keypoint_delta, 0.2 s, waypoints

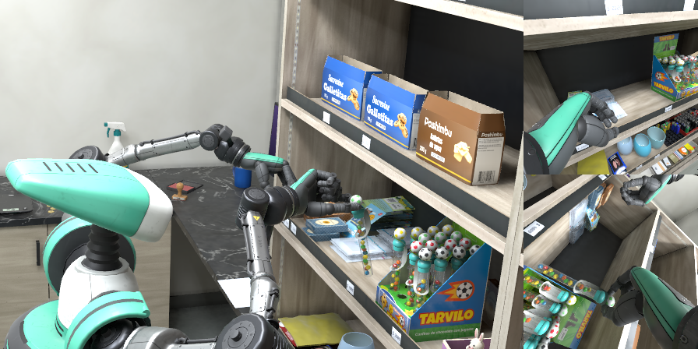R 204 521 1502, 100 3 1, -1 -6 100, 9, tips 15 30 124, 16 63 125, 6 44 64, -10 43 57, -21 42 52. L 85 622 1791, 37 81 -46, -93 30 -22, 5, tips 15 -37 125, 21 -57 125, 4 -57 125, -13 -57 122, -28 -60 109. Base. Camera 745, 2 30 95, 100 -5 0

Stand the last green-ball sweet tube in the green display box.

R507501463499500500501501482t501513496i502488496m500500500r500500500l501500500 L500500499496501500504498502t500500500i500500500m500500500r500500500l500500500 B500500500
